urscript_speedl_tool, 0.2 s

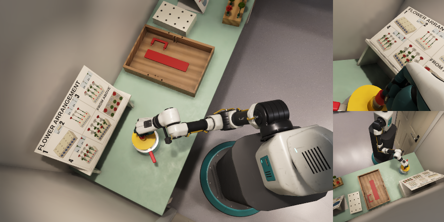R -247 1221 251, -32 94 -13, -94 -34 -9, 0, tips 21 44 81, 17 49 125, 6 43 75, -10 40 66, -23 39 60. Base. Camera 1436, -10 95 29, 99 10 0

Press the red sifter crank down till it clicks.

speedl(in_tool([-0.005, -0.021, 0.033, 0.00, 0.00, 0.00]), a=5)
rq_move(255)
set_thumb([0.000, 0.000, 0.000])
set_index([0.000, 0.000, 0.000])
set_middle([0.000, 0.000, 0.000])
set_ring([0.000, 0.000, 0.000])
set_little([0.000, 0.000, 0.000])
set_base([0.000, 0.000, 0.00])
